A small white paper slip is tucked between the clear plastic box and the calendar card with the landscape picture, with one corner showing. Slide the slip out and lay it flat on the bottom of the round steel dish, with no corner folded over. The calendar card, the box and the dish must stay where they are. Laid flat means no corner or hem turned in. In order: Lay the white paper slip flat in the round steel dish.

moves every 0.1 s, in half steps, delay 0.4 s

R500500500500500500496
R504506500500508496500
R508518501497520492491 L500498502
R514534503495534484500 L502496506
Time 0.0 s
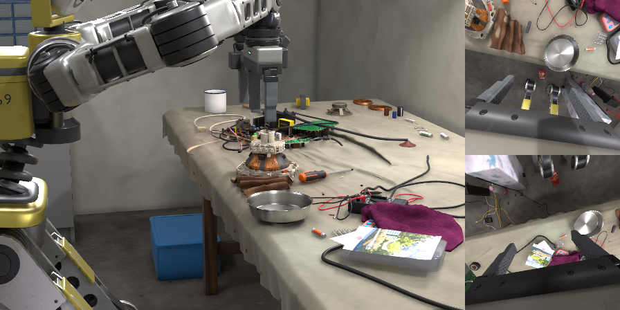C515 R511577605500600500478500598110e480533541 L506587677500600500522500402110e458536731

R522546504494550476491 L503492508
R528556504498562470500 L503490510
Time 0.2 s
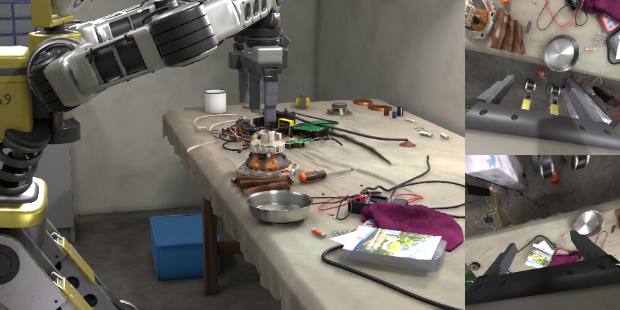C515 R511577605500600500479500598106e480533541 L506587677500600500522500402110e457536731

R531560506499566466490 L505488512
R531562506503568464500e513504517 L505486516
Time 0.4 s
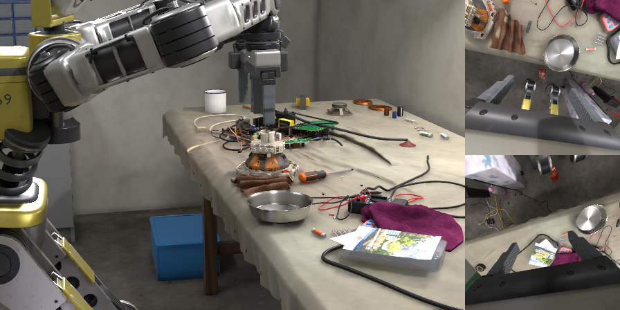C515 R512579605504600498488502599098e480533541 L506587677500600500522500402110e457536731

R531564506507568463491 L505486518
R530562504513566461500 L505484518
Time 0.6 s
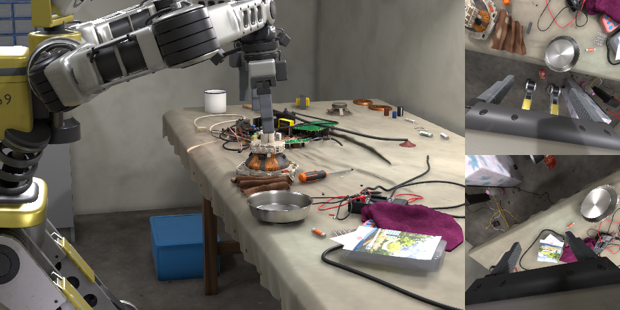C515 R515585605513599494509504599089e480533541 L506586678500600500522500402110e457536731

R530562504515564459491 L505484518
R531562506519564456500 L506482520
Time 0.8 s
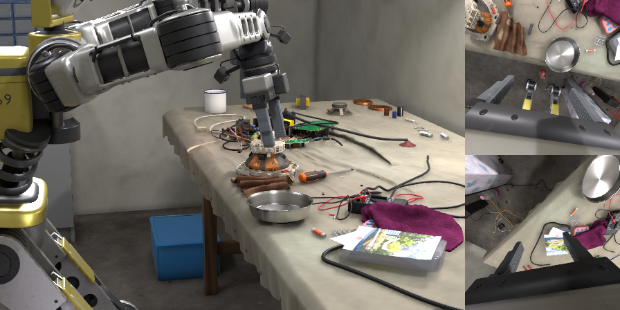C515 R518592606524596490534502594079e482535543 L507584680500600500522500402110e457536732

R531562506522562454490 L506482522
R530564504526558454500 L508482519
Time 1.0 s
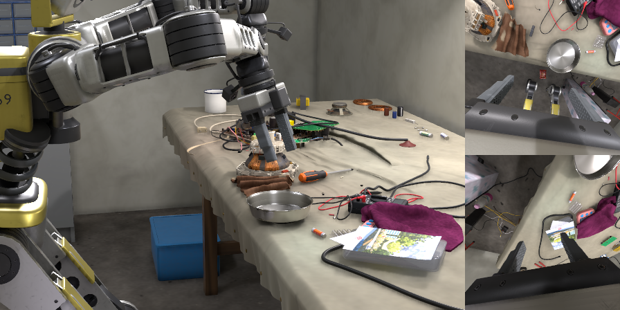C515 R522599607534593485556492583070e484535545 L507583682500600500522500402110e456535732

R533564505528556454491 L507484517
R533562505532554451500 L505486516
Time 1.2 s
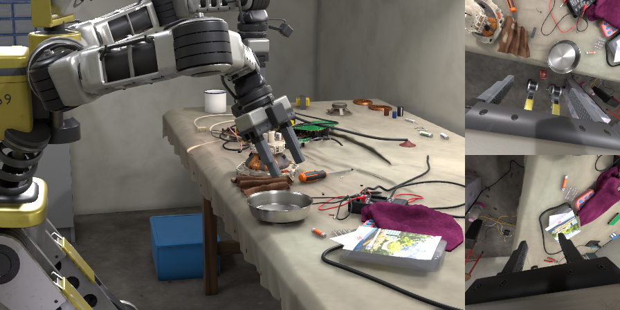C515 R525605607545587481571478567061e486538548 L508581684500600500522500402110e456535733

R531562506534550449493 L505488516
R528558504534542451500 L505488512
